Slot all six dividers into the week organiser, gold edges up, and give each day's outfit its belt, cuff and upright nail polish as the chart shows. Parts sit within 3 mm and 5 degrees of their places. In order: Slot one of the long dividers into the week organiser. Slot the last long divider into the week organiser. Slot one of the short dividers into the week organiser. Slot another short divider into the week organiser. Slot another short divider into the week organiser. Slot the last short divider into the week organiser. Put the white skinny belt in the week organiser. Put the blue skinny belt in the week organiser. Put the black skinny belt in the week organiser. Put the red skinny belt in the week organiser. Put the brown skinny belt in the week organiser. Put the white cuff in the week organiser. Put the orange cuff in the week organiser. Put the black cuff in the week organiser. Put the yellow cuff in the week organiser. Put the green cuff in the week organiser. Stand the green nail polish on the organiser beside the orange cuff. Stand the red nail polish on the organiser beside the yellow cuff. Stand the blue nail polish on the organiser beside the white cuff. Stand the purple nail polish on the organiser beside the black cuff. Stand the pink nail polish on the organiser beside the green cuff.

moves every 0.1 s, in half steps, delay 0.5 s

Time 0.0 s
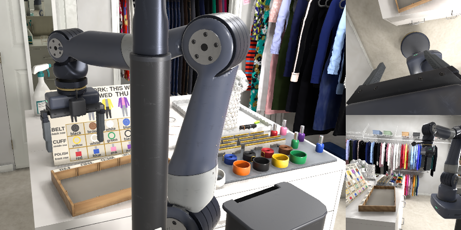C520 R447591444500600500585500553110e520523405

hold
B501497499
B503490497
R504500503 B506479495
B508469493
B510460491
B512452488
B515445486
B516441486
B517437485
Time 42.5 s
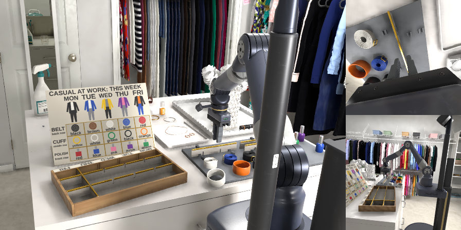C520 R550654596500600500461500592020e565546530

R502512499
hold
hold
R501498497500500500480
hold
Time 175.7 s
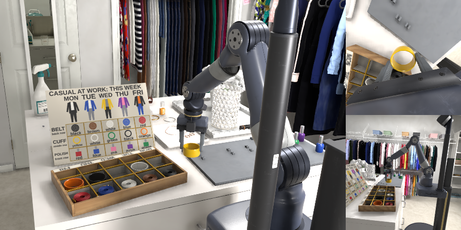C520 R516648563500600500598500478064e550536509

R481510498
R497502499
hold
hold
hold
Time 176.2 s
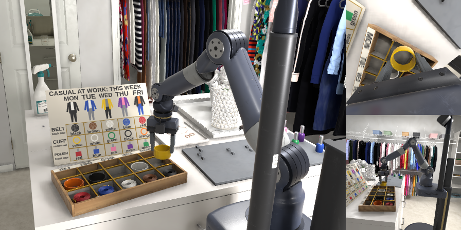C520 R492650560500600500598500478064e538543511

hold
hold
R504498500
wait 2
R504498498
hold
R504504498
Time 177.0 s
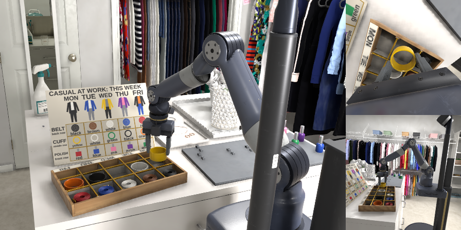C520 R490651560500600500598500478064e538543511

R503512496
R502522495502502499500
R501530497
R502532499500500500500
R502530499
R504526498
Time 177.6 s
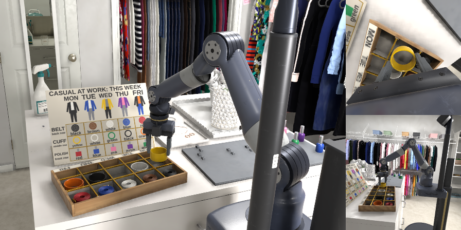C520 R491653560500600500598500478064e538543512

R502520499
R502510499
R502504499
hold
hold
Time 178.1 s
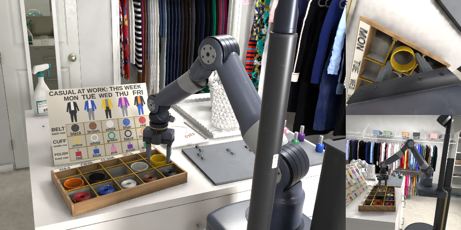C520 R491661560500600500597500477064e535547514

R502498499500500500510
R502498499500500500505
hold
hold
hold
hold
